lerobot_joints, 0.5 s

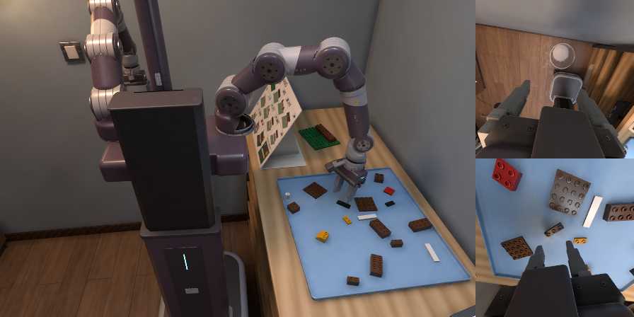R joints 106 46 23 93 -7 24 -37, -54 -544 69, -2 11 -99, -89 -45 -3, 44. L joints 5 35 12 97 0 37 -5, 476 226 196, 0 0 -100, 0 -100 0, 94. Torso joints 798. Base. Camera -872 -178 886, 79 -1 -62, -4 -100 -4
{"right_j1.pos": 106.2, "right_j2.pos": 45.8, "right_j3.pos": 23.0, "right_j4.pos": 92.7, "right_j5.pos": -6.8, "right_j6.pos": 24.2, "right_j7.pos": -36.9, "right_grip.pos": 47, "left_j1.pos": 5.2, "left_j2.pos": 34.5, "left_j3.pos": 11.9, "left_j4.pos": 96.9, "left_j5.pos": 0.1, "left_j6.pos": 36.7, "left_j7.pos": -5.3, "left_grip.pos": 100, "t1.pos": 798.1, "forward.pos": 0.0, "left.pos": 0.0, "turn_left.pos": 0.0}

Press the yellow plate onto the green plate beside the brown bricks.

{"right_j1.pos": 114.7, "right_j2.pos": 50.1, "right_j3.pos": 21.9, "right_j4.pos": 87.4, "right_j5.pos": -9.9, "right_j6.pos": 26.2, "right_j7.pos": -33.8, "right_grip.pos": 47, "left_j1.pos": 5.2, "left_j2.pos": 34.5, "left_j3.pos": 11.9, "left_j4.pos": 96.9, "left_j5.pos": 0.0, "left_j6.pos": 36.7, "left_j7.pos": -5.2, "left_grip.pos": 100, "t1.pos": 798.1, "forward.pos": 0.0, "left.pos": 0.0, "turn_left.pos": 0.0}
